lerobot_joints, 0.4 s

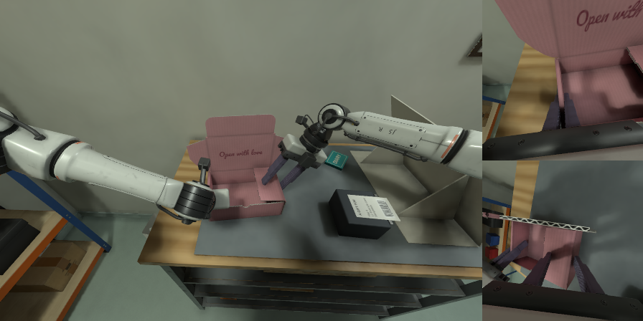R joints 86 38 -94 80 -68 68 -149, 527 -107 86, -4 47 -88, 8 -88 -47, 57. L joints 96 24 -121 116 -135 72 -67, 495 103 35, 58 6 -81, 10 -99 0, 9. Torso joints 366. Base. Head 0 42. Camera 152 0 522, 74 0 -67, 0 -100 0
{"right_j1.pos": 85.7, "right_j2.pos": 37.5, "right_j3.pos": -93.5, "right_j4.pos": 79.9, "right_j5.pos": -68.5, "right_j6.pos": 67.5, "right_j7.pos": -148.9, "right_grip.pos": 45, "left_j1.pos": 96.1, "left_j2.pos": 23.8, "left_j3.pos": -121.4, "left_j4.pos": 116.0, "left_j5.pos": -135.1, "left_j6.pos": 71.9, "left_j7.pos": -66.5, "left_grip.pos": 7, "t1.pos": 365.7, "forward.pos": 0.0, "left.pos": 0.0, "turn_left.pos": 0.0, "pan.pos": 0.0, "tilt.pos": 42.1}

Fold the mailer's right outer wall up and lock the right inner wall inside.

{"right_j1.pos": 92.4, "right_j2.pos": 26.1, "right_j3.pos": -102.5, "right_j4.pos": 79.9, "right_j5.pos": -81.6, "right_j6.pos": 74.0, "right_j7.pos": -133.3, "right_grip.pos": 30, "left_j1.pos": 95.2, "left_j2.pos": 23.7, "left_j3.pos": -122.0, "left_j4.pos": 115.3, "left_j5.pos": -135.7, "left_j6.pos": 71.0, "left_j7.pos": -66.5, "left_grip.pos": 0, "t1.pos": 364.9, "forward.pos": 0.0, "left.pos": 0.1, "turn_left.pos": 0.0, "pan.pos": -0.1, "tilt.pos": 42.1}
